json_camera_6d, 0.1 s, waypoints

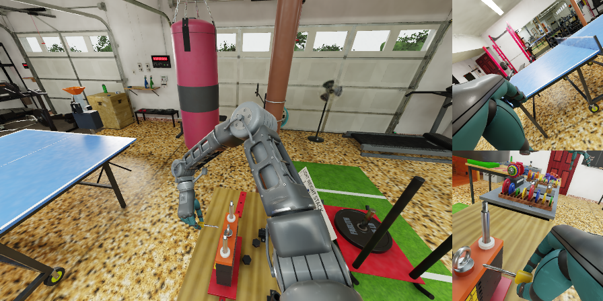R -100 279 639, 38 85 36, -18 45 -88, 6, tips 15 32 124, 15 62 125, 7 45 63, -10 43 56. L -367 579 -130, -39 78 49, 92 38 12, 96, tips 15 12 123, 21 -106 124, 4 -106 125, -13 -107 122. Base. Head -85 30. Camera 803, 0 -87 -50
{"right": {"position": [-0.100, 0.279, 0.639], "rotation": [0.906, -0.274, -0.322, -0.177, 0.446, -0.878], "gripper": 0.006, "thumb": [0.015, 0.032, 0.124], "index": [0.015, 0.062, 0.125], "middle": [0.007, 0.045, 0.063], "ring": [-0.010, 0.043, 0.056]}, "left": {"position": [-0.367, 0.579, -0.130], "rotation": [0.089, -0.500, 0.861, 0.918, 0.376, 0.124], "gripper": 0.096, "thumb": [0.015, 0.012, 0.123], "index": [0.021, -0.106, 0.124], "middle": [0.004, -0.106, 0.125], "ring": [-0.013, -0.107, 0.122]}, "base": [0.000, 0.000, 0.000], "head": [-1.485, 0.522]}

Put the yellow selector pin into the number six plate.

{"right": {"position": [-0.100, 0.348, 0.679], "rotation": [0.909, -0.267, -0.318, -0.178, 0.442, -0.879], "gripper": 0.000, "thumb": [0.016, 0.050, 0.118], "index": [0.018, 0.045, 0.119], "middle": [0.007, 0.045, 0.063], "ring": [-0.010, 0.042, 0.056]}, "left": {"position": [-0.367, 0.578, -0.130], "rotation": [0.083, -0.503, 0.860, 0.920, 0.370, 0.128], "gripper": 0.096, "thumb": [0.015, 0.012, 0.123], "index": [0.021, -0.106, 0.124], "middle": [0.004, -0.106, 0.125], "ring": [-0.013, -0.107, 0.122]}, "base": [0.001, 0.000, -0.001], "head": [-1.482, 0.524]}
